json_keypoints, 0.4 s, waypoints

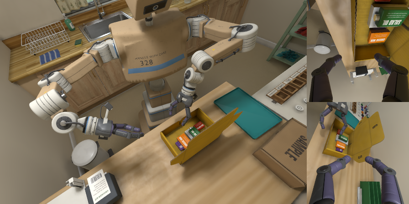R 518 -202 1144, 21 84 -50, 74 19 64, 34, tips 0 -25 146, 0 25 147. L 421 -5 972, 32 -46 -83, 92 36 15, 78, tips 0 48 146, 0 -47 147. Base. Camera 753 -156 1609, -60 8 -80, 28 95 -12
{"right": {"points": [492.2, -303.1, 1203.3, 497.7, -207.3, 1126.4, 537.4, -196.9, 1160.9], "thumb": [0.0, -25.4, 146.0], "index": [0.0, 24.9, 146.8]}, "left": {"points": [382.7, 49.9, 1071.7, 465.9, 12.6, 979.5, 375.5, -22.5, 964.4], "thumb": [0.0, 47.6, 146.1], "index": [0.0, -47.1, 147.0]}, "base": [0.0, 0.0, 0.000]}

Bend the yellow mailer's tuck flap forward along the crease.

{"right": {"points": [491.8, -303.0, 1203.4, 497.3, -207.2, 1126.6, 537.2, -196.7, 1161.4], "thumb": [0.0, -25.6, 146.1], "index": [0.0, 25.0, 147.0]}, "left": {"points": [371.4, 46.4, 1071.4, 451.7, 3.3, 979.1, 358.5, -24.9, 963.9], "thumb": [0.0, 47.4, 146.1], "index": [0.0, -47.8, 146.9]}, "base": [14.6, -22.0, 0.070]}
